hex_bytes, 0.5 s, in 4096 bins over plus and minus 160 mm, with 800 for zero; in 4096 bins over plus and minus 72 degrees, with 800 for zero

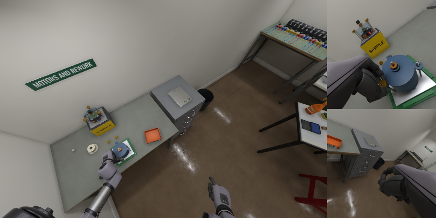R 260 772 -77, 0 100 0, 31 0 95, 0, tips 32 78 94, 26 110 121, 5 41 64, -11 37 59, -27 36 54. L -362 914 116, 1 100 0, 63 -1 -78, 17, tips 15 -30 124, 22 -62 126, 5 -62 125, -12 -42 56, -28 -39 51. Base. Camera 1019, 0 87 50, 100 0 0

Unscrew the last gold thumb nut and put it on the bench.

800800800800800800FFF8008008008008008008008008008008008008008008007F67EF7FF80380819AFA1800800800800800800800800800800800800800800800800800800
